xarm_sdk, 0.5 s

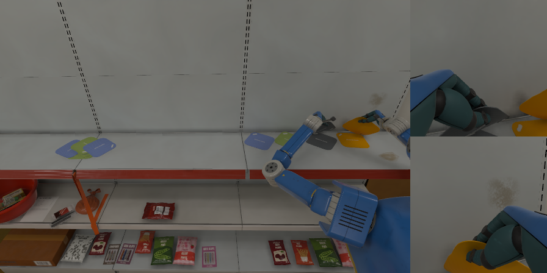R 760 -100 1181, 58 52 -63, 80 -51 31, 2, tips 14 36 125, 20 49 125, 4 56 124. L 721 98 1171, 32 -70 -64, -95 -18 -27, 0, tips 15 -38 125, 21 -50 126, 4 -56 124. Base. Camera -522 611 1889, 82 11 -56, 12 -99 -3
right.set_servo_cartesian([759.7, -100.5, 1180.6, 153.7, -45.4, 77.1])
right.set_gripper_position(14)
right.move_thumb(14.5, 36.4, 125.0)
right.move_index(20.1, 49.4, 125.3)
right.move_middle(3.9, 56.4, 124.3)
left.set_servo_cartesian([721.5, 98.0, 1170.6, -157.2, -45.9, -96.1])
left.set_gripper_position(1)
left.move_thumb(14.6, -38.2, 125.0)
left.move_index(20.8, -50.4, 125.7)
left.move_middle(4.1, -56.4, 124.1)
base.move(0.0, 0.0, 0.0)

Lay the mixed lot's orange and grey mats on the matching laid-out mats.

right.set_servo_cartesian([723.2, -63.7, 1124.8, 169.1, -47.9, 53.7])
right.set_gripper_position(0)
right.move_thumb(15.9, 51.1, 120.4)
right.move_index(19.6, 38.9, 121.2)
right.move_middle(3.9, 56.2, 124.2)
left.set_servo_cartesian([680.4, 91.0, 1111.4, -170.5, -47.6, -86.5])
left.set_gripper_position(0)
left.move_thumb(16.2, -52.5, 120.5)
left.move_index(19.7, -38.9, 121.5)
left.move_middle(4.1, -56.2, 124.0)
base.move(0.0, -0.1, 0.0)
